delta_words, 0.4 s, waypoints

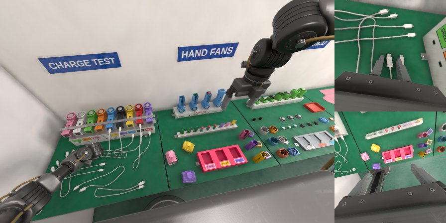R 288 359 345, 0 100 0, 98 0 18, 110. L -548 818 282, -68 74 0, 1 0 100, 33. Base. Camera 838, 0 76 65, 100 0 0

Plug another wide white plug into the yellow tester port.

R right 0 L down 3 tipaway 0 B500500500
